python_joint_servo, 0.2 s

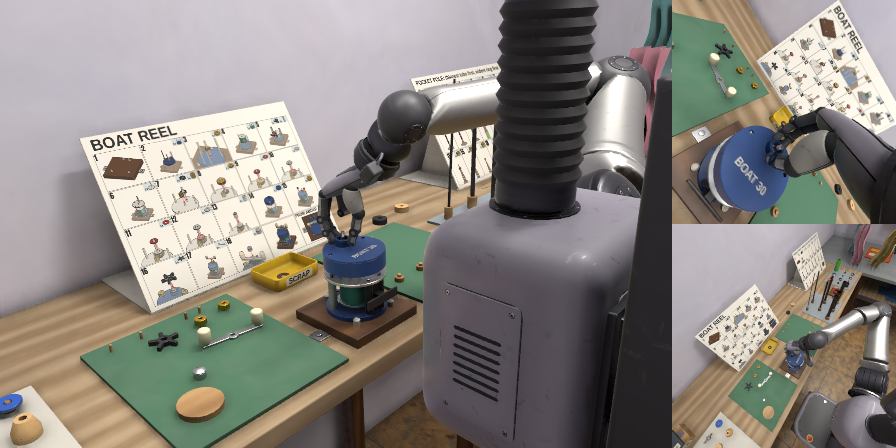R joints 149 66 49 137 -96 -63 59, 407 -128 119, -1 1 -100, 98 20 -1, 15, tips 13 25 104, 20 53 105, 5 53 105, -8 36 47. Torso joints 598. Base. Camera -158 409 429, 69 -64 -35, -69 -72 -5
arm.servo_j([2.599, 1.155, 0.855, 2.394, -1.667, -1.098, 1.029])
arm.gripper.move(0.015)
arm.move_thumb(0.013, 0.025, 0.104)
arm.move_index(0.020, 0.053, 0.105)
arm.move_middle(0.005, 0.053, 0.105)
arm.move_ring(-0.008, 0.036, 0.047)
torso.move(0.598)
base.move(0.000, 0.000, 0.000)

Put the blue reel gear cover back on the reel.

arm.servo_j([2.600, 1.159, 0.854, 2.399, -1.666, -1.095, 1.022])
arm.gripper.move(0.001)
arm.move_thumb(0.014, 0.040, 0.099)
arm.move_index(0.019, 0.046, 0.103)
arm.move_middle(0.005, 0.047, 0.103)
